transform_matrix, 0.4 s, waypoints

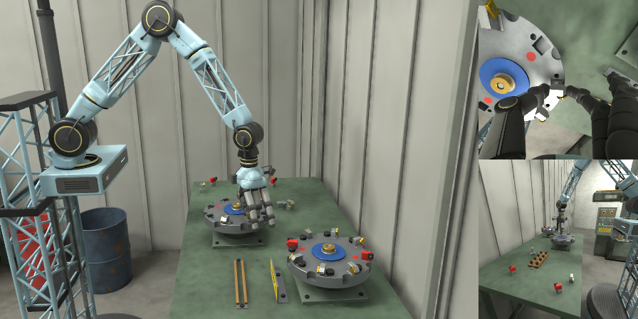R 668 -107 991, -1 -1 -100, 43 -90 0, 26, tips 0 -26 175, 30 98 175, 0 24 177, -30 95 176. Base. Camera 631 -1371 1595, 0 95 -31, 100 -1 -3
matrix: 0.905 0.426 -0.007 0.668 0.426 -0.905 -0.008 -0.107 -0.010 0.004 -1.000 0.991; gripper: 0.026; thumb: 0.000 -0.026 0.175; index: 0.030 0.098 0.175; middle: 0.000 0.024 0.177; ring: -0.030 0.095 0.176
base: 0.000 0.000 0.000

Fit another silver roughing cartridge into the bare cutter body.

matrix: 0.905 0.426 -0.007 0.668 0.426 -0.905 -0.008 -0.107 -0.010 0.004 -1.000 0.981; gripper: 0.012; thumb: 0.000 -0.003 0.166; index: 0.030 0.097 0.176; middle: 0.000 -0.010 0.162; ring: -0.030 0.094 0.176
